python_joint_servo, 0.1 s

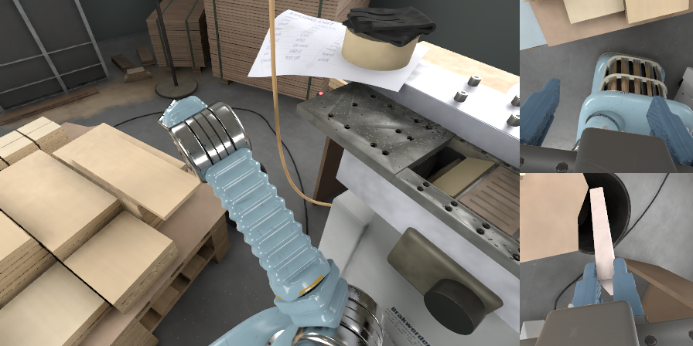R joints -23 57 -39 73 -23 43 -19, 695 -304 265, 27 -45 -85, 50 -69 53, 17. L joints -20 7 2 79 -19 101 19, 424 203 604, 0 0 -100, 0 -100 0, 94. Torso joints 254. Camera 39 -45 870, 57 -39 -73, -57 -82 0
right.servo_j([-0.401, 0.987, -0.685, 1.272, -0.403, 0.742, -0.336])
right.gripper.move(0.017)
left.servo_j([-0.353, 0.117, 0.032, 1.377, -0.335, 1.771, 0.338])
left.gripper.move(0.094)
torso.move(0.254)

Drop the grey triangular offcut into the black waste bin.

right.servo_j([-0.249, 1.076, -0.616, 1.138, -0.373, 0.726, -0.413])
right.gripper.move(0.000)
left.servo_j([-0.353, 0.118, 0.032, 1.376, -0.334, 1.772, 0.338])
